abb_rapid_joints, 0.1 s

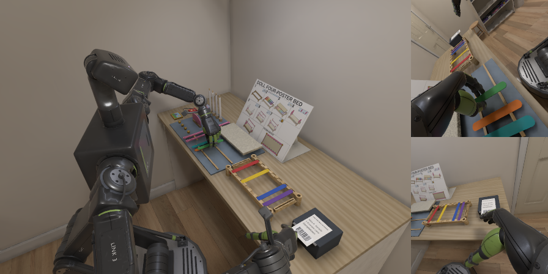R joints 54 78 -55 99 -57 55 -165, 448 -286 180, -25 71 -66, 97 18 -18, 96, tips 15 -12 123, 21 106 124, 4 106 125, -13 107 122, -28 104 102. L joints 40 90 -60 113 116 -48 -61, 347 338 60, 1 0 -100, -38 92 0, 15, tips 15 -32 125, 24 -62 126, 6 -62 125, -10 -41 63, -22 -39 57. Torso joints 350. Base. Camera 271 -718 839, 4 82 -57, 99 -10 -7
T_ROB_R: MoveAbsJ [53.6,78.3,-55.3,98.8,-57.3,55.1,-164.7], vmax, fine, tool0;
T_ROB_R: g_MoveTo 96.0;
T_ROB_R: Set_thumb [15.0,-12.0,123.1];
T_ROB_R: Set_index [21.1,105.6,124.2];
T_ROB_R: Set_middle [4.0,106.3,125.3];
T_ROB_R: Set_ring [-12.5,106.7,121.6];
T_ROB_R: Set_little [-28.1,104.4,102.2];
T_ROB_L: MoveAbsJ [40.2,90.1,-60.3,112.9,115.8,-47.8,-61.4], vmax, fine, tool0;
T_ROB_L: g_MoveTo 14.8;
T_ROB_L: Set_thumb [14.7,-32.1,124.7];
T_ROB_L: Set_index [23.5,-61.8,125.6];
T_ROB_L: Set_middle [6.2,-62.2,125.5];
T_ROB_L: Set_ring [-9.9,-40.9,62.6];
T_ROB_L: Set_little [-21.7,-39.1,56.5];
Set_torso [349.5];
Set_base [0.0,0.0,0.0];

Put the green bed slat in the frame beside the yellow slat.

T_ROB_R: MoveAbsJ [53.7,78.2,-55.3,98.7,-57.4,55.2,-164.6], vmax, fine, tool0;
T_ROB_L: MoveAbsJ [43.4,85.9,-56.6,114.1,111.0,-52.8,-51.9], vmax, fine, tool0;
T_ROB_L: g_MoveTo 0.2;
T_ROB_L: Set_thumb [15.0,-37.2,123.5];
T_ROB_L: Set_index [23.1,-59.4,124.9];
T_ROB_L: Set_middle [6.1,-60.7,125.5];
T_ROB_L: Set_ring [-9.9,-41.0,62.6];
T_ROB_L: Set_little [-21.5,-39.1,56.4];
Set_base [0.0,-0.1,0.0];
